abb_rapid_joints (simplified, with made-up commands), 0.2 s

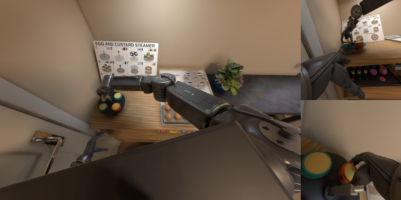R joints 64 -9 -92 51 56 -40 15, 546 184 49, 4 -4 -100, 59 81 0, 65, tips 12 1 105, 20 78 105, 6 78 105, -9 33 55, -18 33 50. L joints -53 26 6 120 93 -17 -38, 265 218 8, 27 -57 -78, -96 -9 -27, 81, tips 13 10 103, 18 -89 104, 3 -90 105, -11 -90 102, -24 -88 86. Torso joints 799. Base. Head -15 60. Camera 116 -15 632, 48 -13 -87, -26 -97 0
T_ROB_R: MoveAbsJ [64.3,-9.1,-92.0,50.6,56.4,-40.3,14.6], v10, fine, tool0;
T_ROB_R: g_MoveTo 64.9;
T_ROB_R: Set_thumb [12.4,0.7,104.6];
T_ROB_R: Set_index [20.2,78.3,105.4];
T_ROB_R: Set_middle [5.6,78.1,104.9];
T_ROB_R: Set_ring [-8.5,33.3,55.3];
T_ROB_R: Set_little [-18.1,32.9,50.0];
T_ROB_L: MoveAbsJ [-53.0,25.5,6.2,120.5,92.5,-17.4,-38.5], v10, fine, tool0;
T_ROB_L: g_MoveTo 80.6;
T_ROB_L: Set_thumb [12.6,10.4,103.3];
T_ROB_L: Set_index [17.7,-89.0,104.3];
T_ROB_L: Set_middle [3.3,-89.5,105.2];
T_ROB_L: Set_ring [-10.5,-90.1,102.1];
T_ROB_L: Set_little [-23.7,-87.9,85.7];
Set_torso [798.8];
Set_base [0.0,0.0,0.0];
Set_head [-14.9,60.0];

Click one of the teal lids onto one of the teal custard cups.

T_ROB_R: MoveAbsJ [65.9,-7.6,-91.4,54.4,56.0,-42.6,16.4], v80, fine, tool0;
T_ROB_R: g_MoveTo 65.0;
T_ROB_R: Set_thumb [12.3,0.9,104.6];
T_ROB_R: Set_index [20.2,78.5,105.4];
T_ROB_R: Set_middle [5.7,78.3,104.9];
T_ROB_R: Set_ring [-8.6,33.4,55.4];
T_ROB_R: Set_little [-17.5,33.2,49.3];
Set_base [-0.2,0.1,0.0];
